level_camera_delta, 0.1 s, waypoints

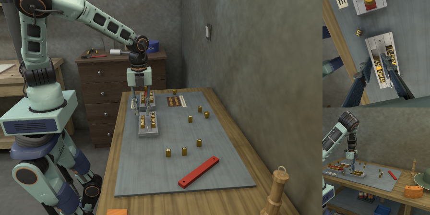R -94 447 890, 0 100 1, 100 0 7, 28. Base. Camera 517, -1 44 90, 100 3 0

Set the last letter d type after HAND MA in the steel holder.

R502487496 B500500500
